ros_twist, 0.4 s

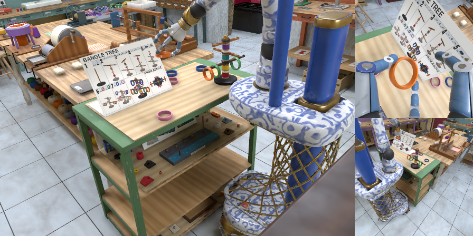R 473 294 1129, 54 47 -70, 54 -83 -13, 87, tips 0 -46 146, 50 29 147, -41 28 147. Base. Camera -625 1105 1560, 67 -53 -51, -65 -75 -7

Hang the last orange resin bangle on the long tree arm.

twist: {linear: {x: -0.029, y: -0.216, z: 0.084}, angular: {x: 0.21, y: 0.41, z: -0.33}}
gripper: {position: 0.072}
thumb: {thumb_x: 0.000, thumb_y: 0.000, thumb_z: 0.000}
index: {index_x: 0.000, index_y: 0.000, index_z: 0.000}
middle: {middle_x: 0.000, middle_y: 0.000, middle_z: 0.000}
cmd_vel: {linear: {x: 0.000, y: 0.000}, angular: {z: 0.000}}
